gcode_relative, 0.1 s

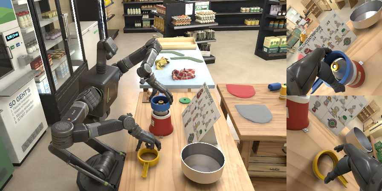R 422 -298 78, -1 0 -100, 94 33 -1, 96, tips 15 -12 123, 24 106 124, 7 106 126, -10 40 66, -22 39 60. L 439 -7 211, 0 0 -100, -100 5 0, 96, tips 15 20 118, 21 -113 119, 4 -112 123, -13 -108 121, -28 -105 102. Base. Camera 678 -1235 922, -24 85 -47, 97 25 -4

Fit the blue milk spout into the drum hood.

T1 G91 G1 X-0.4 Y0.2 Z-0.4
